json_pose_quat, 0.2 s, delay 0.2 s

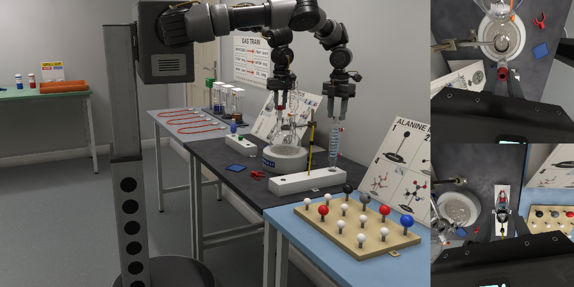R 644 -252 262, 0 0 -100, 39 -92 0, 42. L 530 -4 253, 0 0 -100, -99 12 0, 22. Base. Camera -140 -1505 601, 24 92 -30, 97 -25 -1
{"right": {"position": [0.644, -0.252, 0.262], "rotation": [0.002, 0.980, 0.198, -0.002], "gripper": 0.042}, "left": {"position": [0.530, -0.004, 0.253], "rotation": [0.001, 0.664, -0.748, -0.001], "gripper": 0.022}, "base": [0.000, 0.000, 0.000]}

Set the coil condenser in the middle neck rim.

{"right": {"position": [0.645, -0.252, 0.250], "rotation": [0.001, 0.980, 0.198, -0.001], "gripper": 0.039}, "left": {"position": [0.529, -0.005, 0.235], "rotation": [0.001, 0.664, -0.748, 0.000], "gripper": 0.017}}
